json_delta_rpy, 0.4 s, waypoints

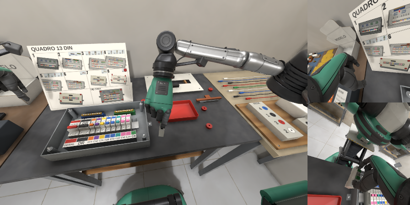R 341 -82 136, 0 -1 -100, -95 30 0, 23, tips 15 21 124, 16 73 125, 7 44 63, -10 42 57, -22 42 51. L 525 437 150, 0 0 -100, -82 -58 0, 32, tips 15 -14 125, 15 -79 125, 6 -44 74, -10 -40 66, -21 -39 60. Base. Head -9 38. Camera 144 -13 426, 69 -12 -72, -15 -99 2

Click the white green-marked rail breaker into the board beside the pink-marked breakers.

{"right": {"position": {"x": 19.5, "y": 30.8, "z": 4.8}, "rotation": {"roll": 0.4, "pitch": -0.2, "yaw": -46.7}, "grip": 0.09, "thumb": {"thumb_x": 2.0, "thumb_y": 22.1, "thumb_z": -5.1}, "index": {"index_x": 2.1, "index_y": -20.7, "index_z": -5.9}, "middle": {"middle_x": 0.0, "middle_y": -0.2, "middle_z": 0.0}, "ring": {"ring_x": 0.0, "ring_y": 0.7, "ring_z": -0.7}, "little": {"little_x": 0.1, "little_y": 0.7, "little_z": -0.7}}, "left": {"position": {"x": -0.1, "y": -0.2, "z": 0.3}, "thumb": {"thumb_x": 0.0, "thumb_y": -0.1, "thumb_z": 0.0}, "index": {"index_x": 0.0, "index_y": -0.2, "index_z": 0.0}, "middle": {"middle_x": 0.0, "middle_y": 0.0, "middle_z": -0.7}, "ring": {"ring_x": 0.0, "ring_y": 0.0, "ring_z": 0.1}, "little": {"little_x": 0.1, "little_y": -0.1, "little_z": 0.4}}, "head": {"pan": 0.1, "tilt": -0.1}}
